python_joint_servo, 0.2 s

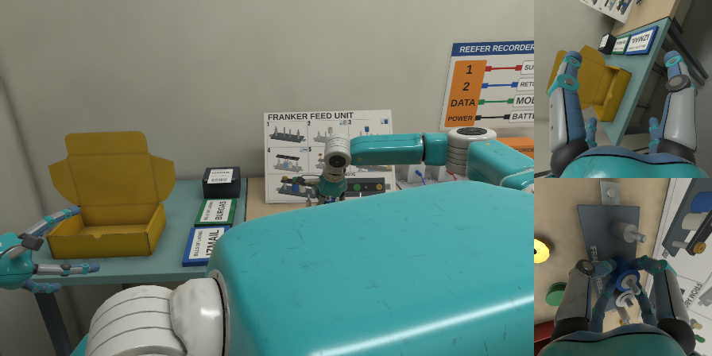R joints 82 46 -75 88 -115 78 -57, 599 -207 44, 41 -12 -91, 42 -86 30, 30, tips 0 -21 123, 22 0 123, 0 22 123, -20 0 123. L joints 2 42 48 123 -82 88 -129, 373 426 182, 69 -62 -37, -71 -68 -19, 126, tips 0 73 123, 73 0 123, 0 -73 123, -73 0 123. Torso joints 399. Base. Camera -232 238 532, 88 -27 -40, -31 -95 -3
right.servo_j([1.426, 0.807, -1.312, 1.533, -2.011, 1.368, -1.000])
right.gripper.move(0.030)
right.move_thumb(0.000, -0.021, 0.123)
right.move_index(0.022, 0.000, 0.123)
right.move_middle(0.000, 0.022, 0.123)
right.move_ring(-0.020, 0.000, 0.123)
left.servo_j([0.030, 0.733, 0.832, 2.148, -1.428, 1.532, -2.244])
left.gripper.move(0.126)
left.move_thumb(0.000, 0.073, 0.123)
left.move_index(0.073, 0.000, 0.123)
left.move_middle(0.000, -0.073, 0.123)
left.move_ring(-0.073, 0.000, 0.123)
torso.move(0.399)
base.move(0.000, 0.000, 0.000)

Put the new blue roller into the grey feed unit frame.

right.servo_j([1.418, 0.800, -1.316, 1.526, -2.020, 1.359, -0.998])
right.gripper.move(0.015)
right.move_thumb(0.000, -0.009, 0.117)
right.move_index(0.005, 0.000, 0.115)
right.move_middle(0.003, 0.004, 0.115)
right.move_ring(-0.007, 0.000, 0.117)
left.servo_j([0.031, 0.733, 0.831, 2.147, -1.428, 1.532, -2.245])
